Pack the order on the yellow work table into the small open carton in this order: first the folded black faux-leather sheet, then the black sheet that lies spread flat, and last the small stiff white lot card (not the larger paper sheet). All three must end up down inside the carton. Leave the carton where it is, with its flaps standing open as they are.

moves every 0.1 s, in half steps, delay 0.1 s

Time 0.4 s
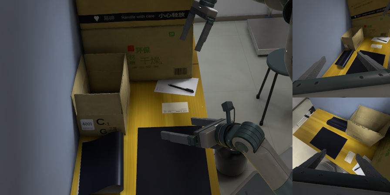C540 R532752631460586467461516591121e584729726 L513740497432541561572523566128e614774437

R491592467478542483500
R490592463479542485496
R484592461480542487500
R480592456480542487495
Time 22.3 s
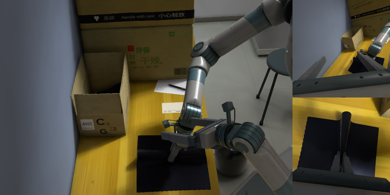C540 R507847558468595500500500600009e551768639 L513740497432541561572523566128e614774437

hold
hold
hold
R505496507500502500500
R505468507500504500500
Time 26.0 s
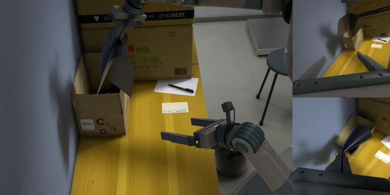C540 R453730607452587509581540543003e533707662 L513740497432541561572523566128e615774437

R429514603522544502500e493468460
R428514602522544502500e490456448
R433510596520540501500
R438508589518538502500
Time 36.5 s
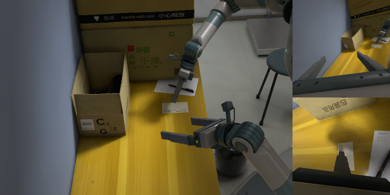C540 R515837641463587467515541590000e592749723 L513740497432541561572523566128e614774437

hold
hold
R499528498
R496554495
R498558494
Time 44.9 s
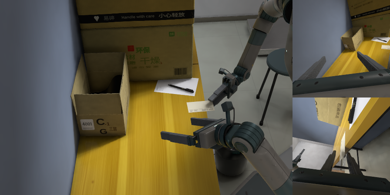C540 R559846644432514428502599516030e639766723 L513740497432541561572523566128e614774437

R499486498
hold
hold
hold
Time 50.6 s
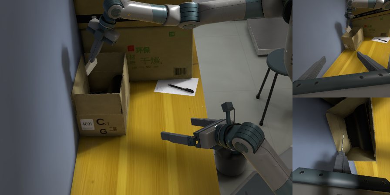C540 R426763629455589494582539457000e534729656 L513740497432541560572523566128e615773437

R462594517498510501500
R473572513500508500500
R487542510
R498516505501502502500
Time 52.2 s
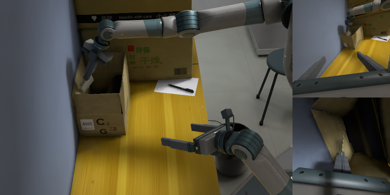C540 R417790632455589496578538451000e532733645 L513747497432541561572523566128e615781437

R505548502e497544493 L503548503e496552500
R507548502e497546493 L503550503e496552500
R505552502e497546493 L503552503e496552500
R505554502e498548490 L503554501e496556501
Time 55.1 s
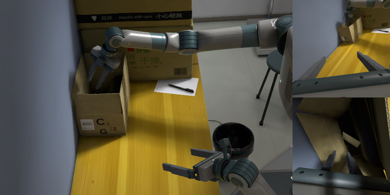C540 R424797633454589496578538450042e533762656 L513777497432541561572523566128e615810437

R546386475502490499500e496466501
R551394454503480501519e494470496
R554416425504470500500
R556438402505462502518
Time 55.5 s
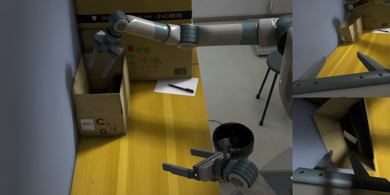C540 R431778629454589495580539455073e533756659 L513777497432541561572523566128e615810437

R556456385505458502500
R555466379504454505518
R556470375504454505500
R556472376504452505518
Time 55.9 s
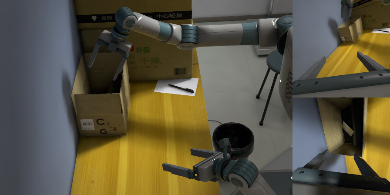C540 R440769612455588487588541475110e532755655 L513777497432541561572523566128e615810437

R556472376504454505500
R555470377502454506500
R544476405501464504500
R527486444
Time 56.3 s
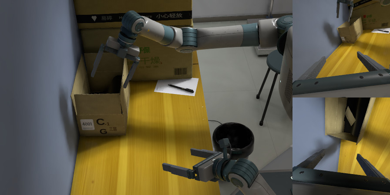C540 R448764591456587478589545500128e531755649 L513777497432541561572523566128e615810437

hold
hold
hold
hold
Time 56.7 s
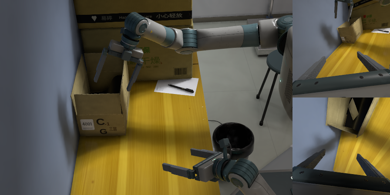C540 R452763584458587474589545509128e531755646 L513777497432541561572523566128e615810437

hold
hold
hold
hold
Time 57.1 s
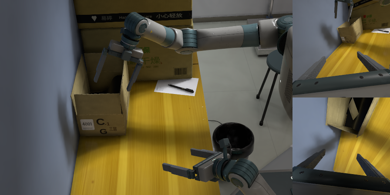C540 R452763583458587474589545508128e531755646 L513777497432541561572523566128e615810437

hold
hold
hold
hold
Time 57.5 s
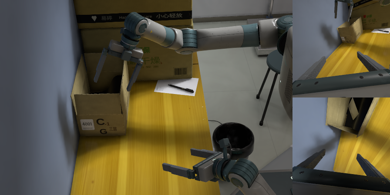C540 R452763584458587474589545508128e531755646 L513777497432541561572523566128e615810437

done
